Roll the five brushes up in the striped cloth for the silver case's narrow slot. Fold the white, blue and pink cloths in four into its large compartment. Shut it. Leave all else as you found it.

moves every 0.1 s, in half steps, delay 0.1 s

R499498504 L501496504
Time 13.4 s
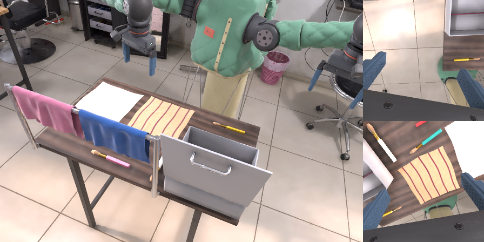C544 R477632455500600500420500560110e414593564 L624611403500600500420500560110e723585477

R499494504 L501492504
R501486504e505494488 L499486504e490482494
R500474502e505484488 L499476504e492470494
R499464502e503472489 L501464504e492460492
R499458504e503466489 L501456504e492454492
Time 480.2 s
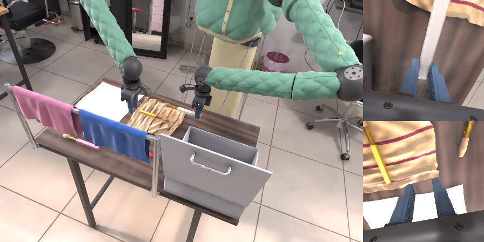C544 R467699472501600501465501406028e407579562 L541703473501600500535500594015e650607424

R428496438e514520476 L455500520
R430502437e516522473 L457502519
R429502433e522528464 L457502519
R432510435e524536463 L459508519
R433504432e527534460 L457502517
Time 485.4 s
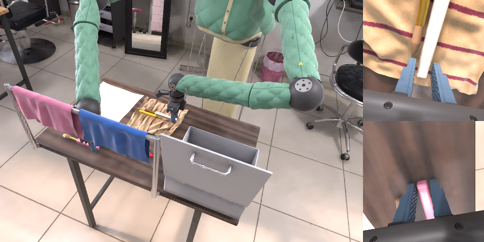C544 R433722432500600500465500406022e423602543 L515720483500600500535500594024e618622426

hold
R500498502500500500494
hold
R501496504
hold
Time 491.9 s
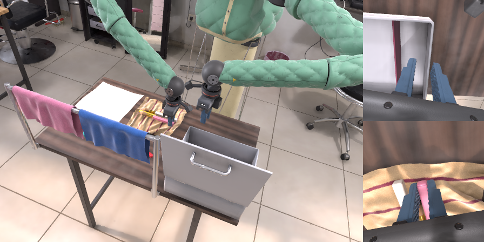C544 R511720474500600500465500406014e426595537 L543676439501600500551500586024e664590425

hold
hold
R500498502500500500510
R500498502500500500509
hold
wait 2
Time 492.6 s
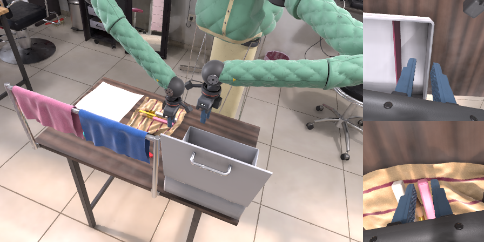C544 R511720474500600500465500406024e426595537 L542676439501600500551500586024e664590425

hold
hold
R500482502500500500505 L493496498500502500504
R500468502 L488496493
R499456502 L483496490498504500500
R499450504 L480498487498506500500
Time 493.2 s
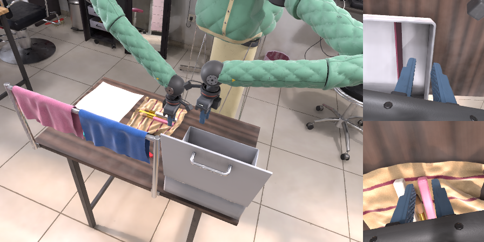C544 R511717474500600500465500406028e426593537 L541676438501600500551499586028e663590425

R499448504 L475498482500506500500e471500491
R497450503 L470498481500506500500e460498490
R488458501 L466496480498506500500
R474466505e487478514 L460496481498506499500
R453472504e479478524 L459498484497506497500
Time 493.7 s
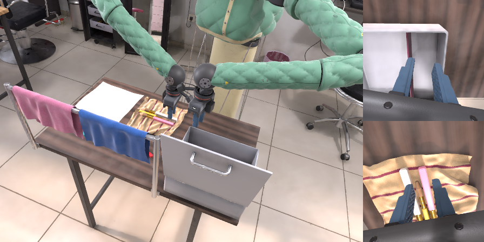C544 R510705474500600500465500406028e423586540 L534676433500600500556500583028e656589423

R435474502e470480537 L455500487497506495500
R417476505e468486543 L453502487495506495500
R406478503e463484551 L449504488495506495500
R403482500 L450506490497506495500
R401484499 L450506490497506495500
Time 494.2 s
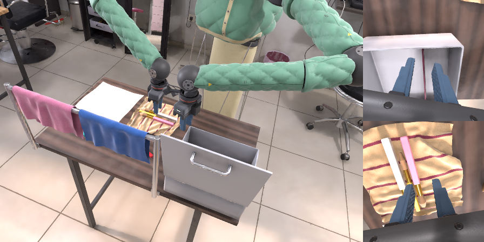C544 R495699474500600500465500406028e414579551 L524677428504600497560500580028e642589420

R404488498 L453508493495506495500
R406492495e478502536 L453510495495506495500
R413494491e486502526 L456512497495506495500
R420496485e490506517 L458512496495504495500e461518500
R421502483e491516515 L463516499495504495500e436516502
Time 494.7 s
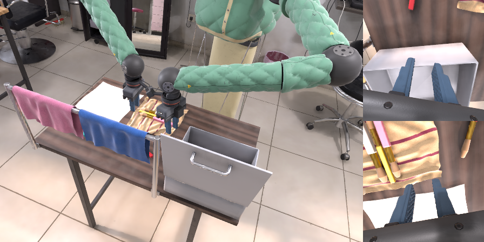C544 R467697472500600500465500406028e407576563 L509680425509599493565500576028e626590419

R418498478e494516510 L461510500495504495500
R415506476e497522505 L462522504495502495500
R414502472e499518496 L462526506495500495500
R416504470 L464534505495500495500
R419504467 L466536503495500495500
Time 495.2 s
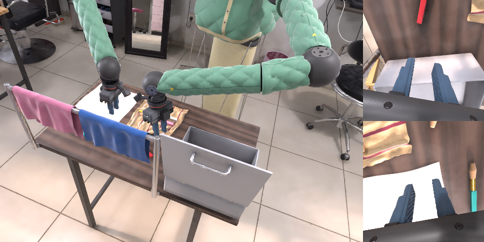C544 R445698466501600501465501406028e405578567 L499686425513598489566500575028e613593420

R426506467 L472540503495500495500
R430508468e512530476 L479542505495500495500
R437510471e514532474 L486540503495500495500
R450508474e514530474 L492534502495500495500e455520511
R460510479e514532474 L498532500e466522511
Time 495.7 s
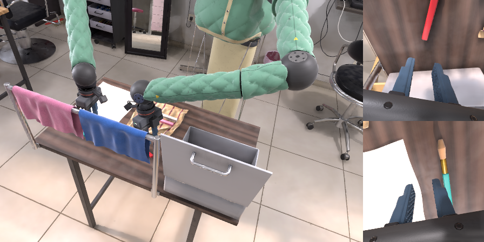C544 R426700457501600501465501406028e405582566 L492696425518597485566499575028e601599422

R466508482 L500528502498500500500
R476518488 L502528501
R482522488 L502524501
R487528491 L502520501
R490530494 L502518501
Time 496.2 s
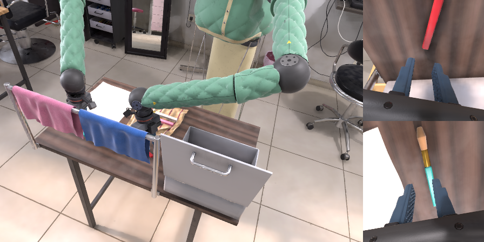C544 R416705452501600500465501406028e407587563 L491706425520597483566500575028e598603423

R493524496 L500514502
R495516497 L500510502
R500508498 L500504502
hold
hold
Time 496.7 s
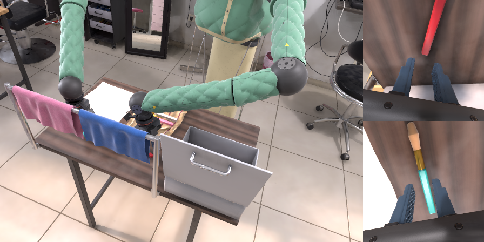C544 R414712450500600501465501406028e409593561 L491710425519597483566500575028e597605424

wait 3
R502496501 L502496500
hold
hold
L502498501
hold
R502498501e513512480 L502500501
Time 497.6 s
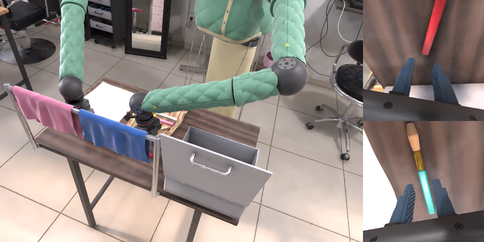C544 R414712450500600500465500406028e409592561 L492710425519597483566500575028e597605424

R502504501 L502508501
R502512500 L502518501
R502522501 L503528503
R502524501 L501530504
R500524502 L501530504e478524510
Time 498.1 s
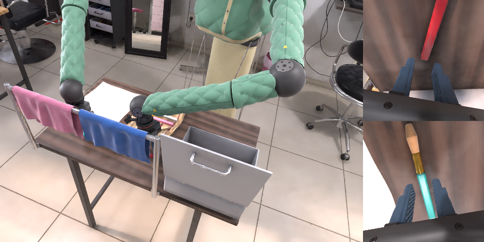C544 R415715450500600500465500406028e410594560 L492715425520597483566500575028e597607424

R500520502 L502526501e480522509
R502514501 L502520501e482520509
R502508501 L502514501
L502504501
R502498501
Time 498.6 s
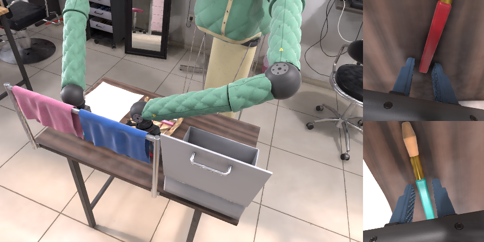C544 R414721450500600500465501406028e411598559 L492721425520597483566500575028e595611425

hold
hold
R500496502498500500494 L500498502500500500494
hold
R500496502500500500500
R502496501500500500494 L502496501500500500494
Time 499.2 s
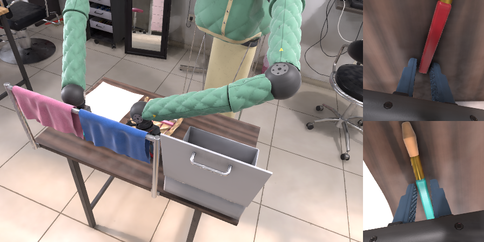C544 R415721450500600500465500406022e411598559 L492721425520597483566500575022e595611425

hold
R502496501500500500494 L502496501500500500494
R500496502
R500498502500500500496 L500498502500500500496
hold
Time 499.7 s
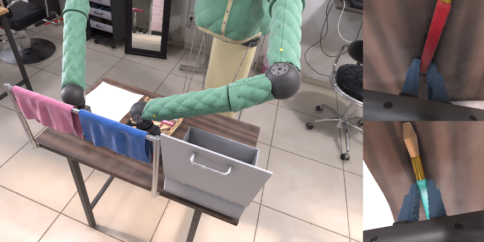C544 R415720450501600500465500406013e411598559 L492721425520597483566500575012e595611425

R502496501500500502496 L500496502500500500496
R502496501500500500504
R502496501500500500500
hold
hold
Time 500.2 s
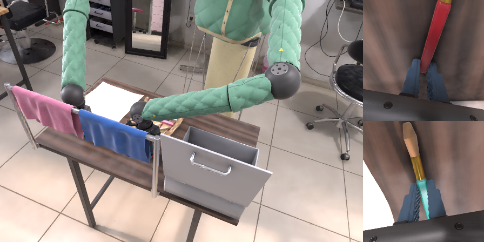C544 R415721450500600500465500406013e411598559 L492721425520597483566500575012e595611425

hold
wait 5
R500482502 L502496501
R500466502e507496486 L502494501
R499454502e504486491 L502490501
R501450504 L500486502
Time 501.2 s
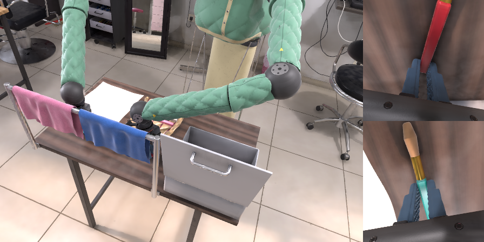C544 R415716449500600500465500406013e410596559 L492721425520597483566500575012e595611425

R507452511 L500486502
R513458517 L502484501
R528462536 L502484500
R541464554e486478524 L502484500
R552468567e485472529 L502484501
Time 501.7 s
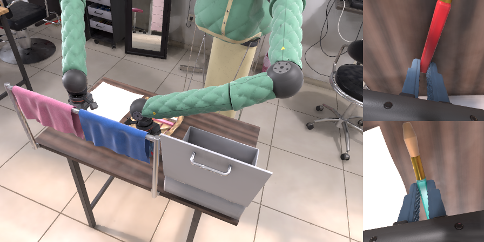C544 R418706455500600500465500406013e406588565 L492717425520597483566500575012e596609425

R562474575 L502482501
R567480576 L500482502
R568488571e489494523 L502486501
R566490557e496492507 L500484502
R567494545 L502484501
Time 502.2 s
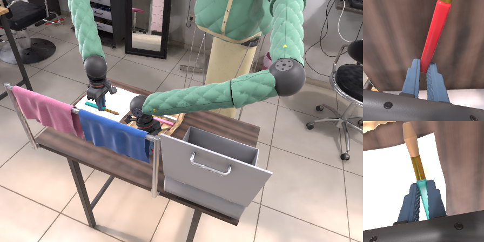C544 R434701473500600499465499406013e401579576 L492714425520597483566500575012e596607424

R569496536 L502482500
R577500534 L504484501
R582500531e507510478 L505482503
R586498528e511508470 L505482503
R588498523e513510464 L505484503
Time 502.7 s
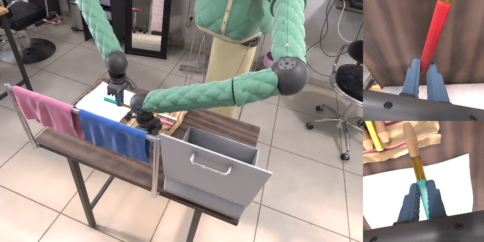C544 R453701483500600500465500406013e400578577 L492710426520597483566500575012e597605424

R587500519e515516461 L507484502
R583502516e518514458 L507484502
R577502511 L507484504
R570506509 L507486504
R562512507 L507486504
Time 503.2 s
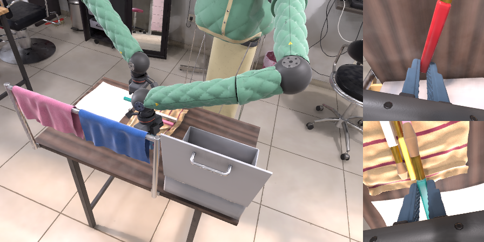C544 R475702487500600500465500406013e404578568 L494706426520597483566500575012e599603423

R555518505 L505486505
R548524500 L503488505
R539526498 L503490503
R531524500 L503492503
R523518500e513518478 L503492503
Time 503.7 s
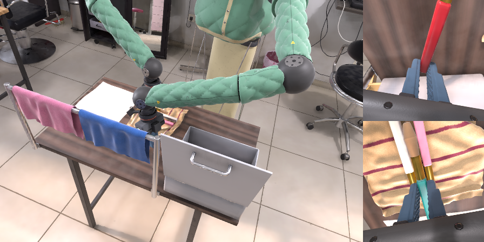C544 R487708487500600500465500406013e409585560 L495704426520597483566500575012e601602423

R519512501 L503492503
hold
R505500503
hold
hold
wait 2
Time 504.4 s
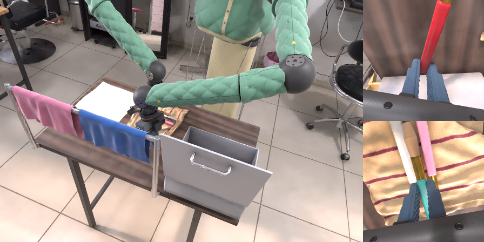C544 R490711487500600500465500406013e411587557 L495704427520597483566500575012e601602422

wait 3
R499506504
R499512504
R500518502
R502518501
R501516504
R500508502
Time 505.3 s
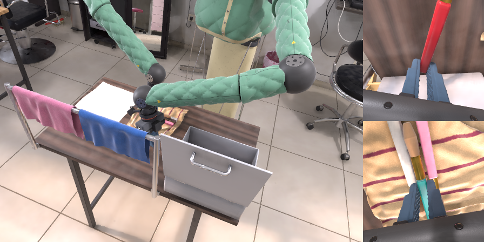C544 R490715487500600500465500406013e411589556 L495704427520597483566500575012e601602422

R500502502
hold
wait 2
R500498502500500500510
R500498502500500500508
hold
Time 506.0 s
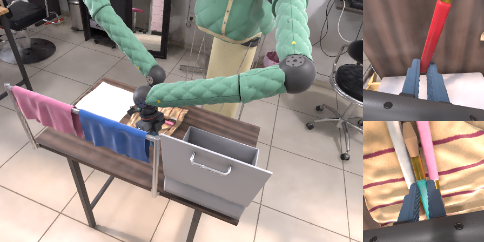C544 R490716487500600500465500406013e411591556 L495704427520597483566500575012e601602422

hold
hold
hold
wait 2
R499478502 L503492505500498500500
R499458502 L509486510500496500500
